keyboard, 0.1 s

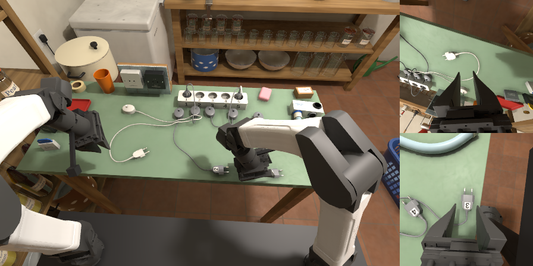R 241 635 298, 47 88 3, 1 3 -100, 46. L -306 558 330, 17 94 30, -94 25 -25, 29. Camera 1496, 0 82 57, 100 0 0

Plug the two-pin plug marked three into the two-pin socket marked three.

R> f8 s1
